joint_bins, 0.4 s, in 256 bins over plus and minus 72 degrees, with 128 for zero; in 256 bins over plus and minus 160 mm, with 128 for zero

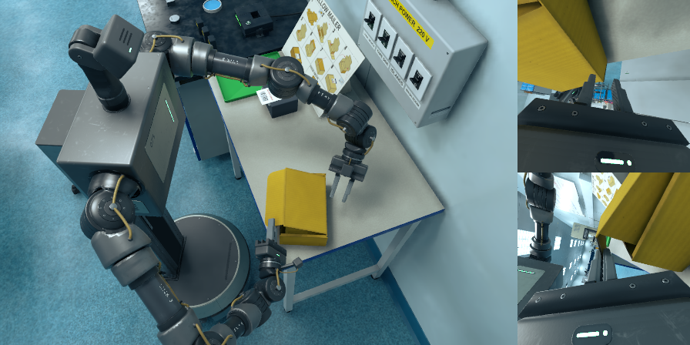R joints 57 47 -110 98 17 41 -66, 424 -103 989, -2 100 0, 48 1 -88, 2. L joints 82 1 -109 33 -53 55 26, 629 1 996, -25 -68 -69, 94 -35 0, 30. Torso joints 850. Base. Camera 484 -594 2121, -9 51 -86, 99 9 -5

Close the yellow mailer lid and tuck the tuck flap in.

128 128 128 128 128 128 128 83 122 124 120 119 137 133 129 0 128 128 128 128
